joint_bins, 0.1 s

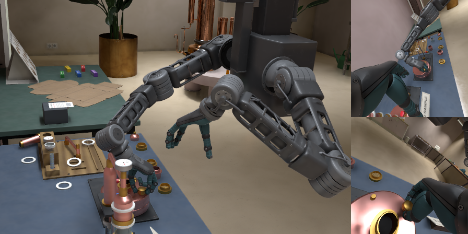R joints 68 -6 -89 43 107 -92 -117, 469 78 89, 0 2 -100, -96 28 1, 26, tips 15 26 125, 24 67 125, 6 66 126, -10 40 66. L joints 4 58 16 131 89 -91 -18, 390 300 333, 0 0 -100, -58 82 0, 96, tips 15 12 123, 21 -106 124, 4 -106 125, -13 -107 122. Torso joints 347. Base. Camera 839 1359 851, -33 -88 -35, -94 33 5

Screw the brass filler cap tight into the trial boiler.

128 125 128 124 127 126 125 62 128 128 128 128 129 128 128 130 128 128 128 128 128 128 128 128 128 128 128 255 128 128 128 128 128 128 128 128 128 128 128 128 128 128 128 128
